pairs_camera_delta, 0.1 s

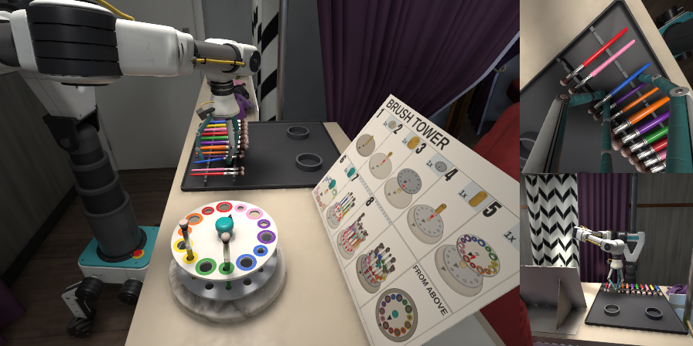R -97 -41 847, 0 83 56, -42 -50 75, 50, tips 0 -8 199, 67 38 199, -7 4 199. Base. Camera 466, 0 -83 -56

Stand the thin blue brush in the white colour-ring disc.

position x=-9 y=-23 z=-16 rotation rx=-0.1 ry=-1.8 rz=+2.7 grip=-7 index index_x=-11 index_y=-6 index_z=+0 middle middle_x=+0 middle_y=+0 middle_z=+0 | base forward=+0 left=+0 turn_left=+0.0
